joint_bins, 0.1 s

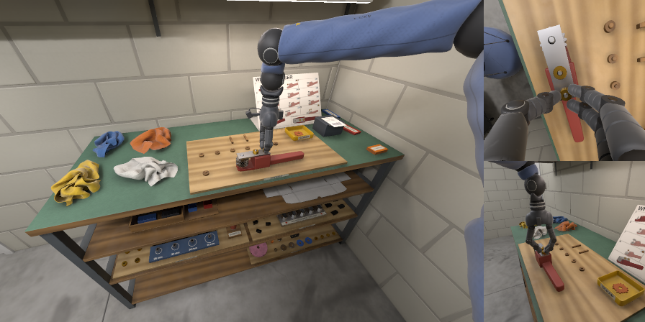R joints 121 35 -113 104 -79 22 165, 763 -190 104, 1 0 -100, 99 -15 1, 10, tips 0 -17 176, 15 15 177, -15 16 178. Torso joints 521. Camera 143 -16 510, 79 -9 -60, -12 -99 0

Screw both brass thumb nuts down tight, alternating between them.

132 126 122 128 131 131 96 43 128 127 129 128 129 129 128 128 128 128
